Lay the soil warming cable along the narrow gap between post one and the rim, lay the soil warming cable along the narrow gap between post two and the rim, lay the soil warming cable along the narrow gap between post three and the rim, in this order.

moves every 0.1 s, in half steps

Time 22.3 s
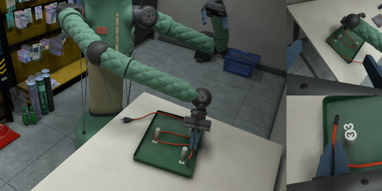C534 R567706449487579440402501522005e458639533 L598612569500558419405475483110e642683668

R497530503500502500500
R497520503
R497514503
R497510503
R497506501
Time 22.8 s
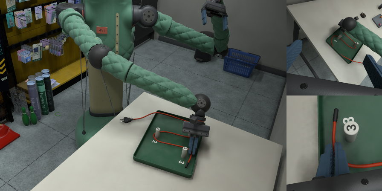C534 R567712449487579440403500522005e459643533 L598612569500558419405475483110e642683668

R497502501
hold
hold
hold
hold
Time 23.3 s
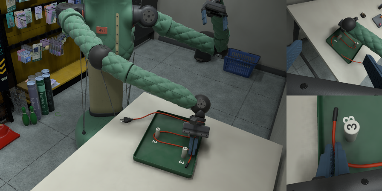C534 R567713449487579440403501522005e459644534 L598612569500558419405475483110e642683668

R497496503500500500510
R497496503500500500508
hold
hold
hold
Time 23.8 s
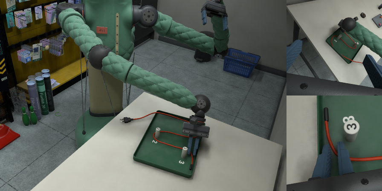C534 R567713449487579440403500522013e459643534 L598612569500558419405475483110e642683668

R497484503
R497468503
R497442501
R500422500
R494404504
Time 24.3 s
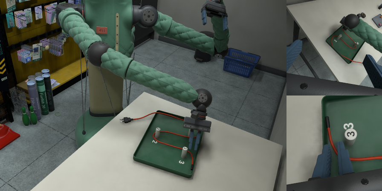C534 R567703449487579440403500522013e458638533 L598612569500558419405475483110e642683668

R487396514
R475394525
R467396535
R463406540
R466422537
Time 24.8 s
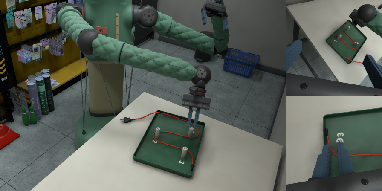C534 R561677456487579439402501522013e447622529 L598612569500558419405475483110e642683668

R473438531
R479456525
R486472516
hold
hold
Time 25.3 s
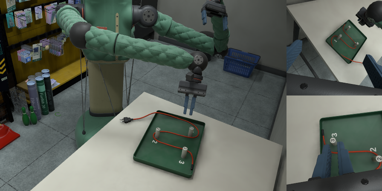C534 R557668461487579440402501522013e441615527 L598612569499558419405475483110e642683668

hold
hold
hold
hold
hold
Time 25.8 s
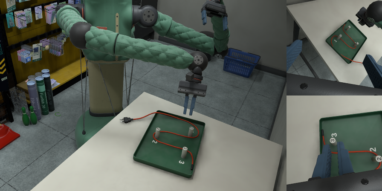C534 R557668461487579440403500522013e441615527 L598612569499558419405475483110e642683668

hold
hold
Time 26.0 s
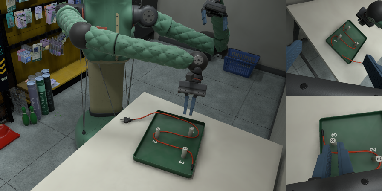C534 R557668461487579440403500522013e441615527 L598612569500558419405475483110e642683668

R497496503
done
